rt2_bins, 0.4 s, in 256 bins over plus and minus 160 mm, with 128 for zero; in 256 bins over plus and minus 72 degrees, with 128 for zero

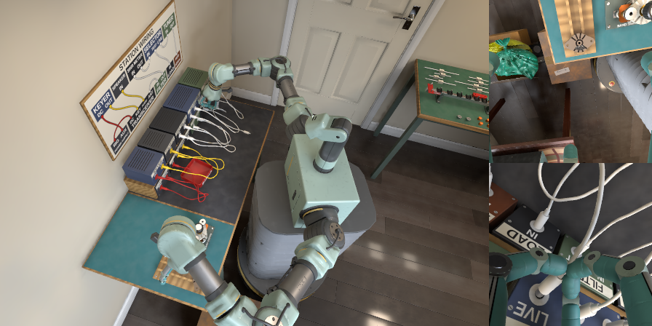R 428 -565 111, 26 -9 -96, 22 98 -4, 0, tips 0 -12 132, 3 2 133, -7 4 132. L 458 281 310, 0 0 -100, 0 -100 0, 142, tips 0 82 147, 71 -41 147, -71 -41 147. Base. Camera 353 513 1190, -7 -56 -83, -100 5 5

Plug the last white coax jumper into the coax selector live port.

0 133 128 127 128 128 128 249 128 130 127 126 127 126 129 127 126 128 128 128 128 128 128 0 128 128 128 128 128 128 128 128 128 128 128 128
